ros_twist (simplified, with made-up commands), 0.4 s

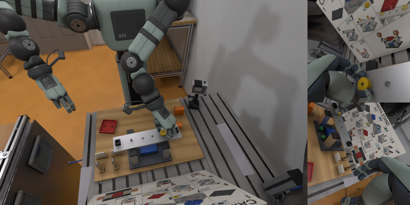R 436 -266 223, 0 -1 -100, 86 51 -1, 44, tips 12 11 105, 20 68 106, 6 68 105, -8 34 55. L 566 52 134, 0 0 -100, -79 -61 0, 24, tips 13 -21 104, 20 -57 105, 5 -57 105, -8 -33 55. Base. Camera 844 -40 635, -65 13 -75, 20 98 0

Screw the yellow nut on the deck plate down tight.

right_twist: {linear: {x: 0.000, y: 0.001, z: 0.000}, angular: {x: 0.00, y: 0.00, z: 0.00}}
right_gripper: {position: 0.045}
right_thumb: {thumb_x: 0.000, thumb_y: 0.000, thumb_z: 0.000}
right_index: {index_x: 0.000, index_y: 0.000, index_z: 0.000}
right_middle: {middle_x: 0.000, middle_y: 0.000, middle_z: 0.000}
right_ring: {ring_x: 0.000, ring_y: 0.000, ring_z: 0.000}
left_twist: {linear: {x: -0.003, y: -0.001, z: 0.001}, angular: {x: 0.00, y: -0.01, z: 0.33}}
left_gripper: {position: 0.001}
left_thumb: {thumb_x: 0.005, thumb_y: -0.060, thumb_z: -0.025}
left_index: {index_x: -0.005, index_y: 0.028, index_z: -0.010}
left_middle: {middle_x: 0.000, middle_y: 0.026, middle_z: -0.012}
left_ring: {ring_x: 0.000, ring_y: 0.000, ring_z: -0.008}
cmd_vel: {linear: {x: 0.000, y: 0.000}, angular: {z: 0.000}}
